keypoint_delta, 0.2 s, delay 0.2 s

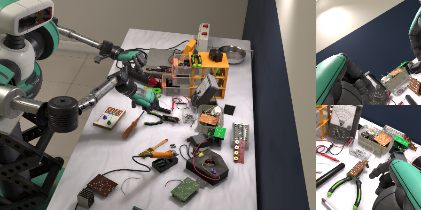R -11 1081 1446, 2 94 33, 100 0 -8, 56, tips 15 -2 124, 15 95 125, 7 44 75, -10 40 66, -21 39 59. L -32 1044 1644, 64 64 -43, -53 77 35, 0, tips 21 -45 80, 17 -48 124, 6 -43 74, -10 -40 66, -22 -38 60. Base. Camera 1181, 2 59 80, 100 -4 0

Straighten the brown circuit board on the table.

R564505545526516466512506440t500500500i500500500r500500500l500500499 L494499507501499501501499501t500500500i500500500m500501500r500500500l500500500 B500500500
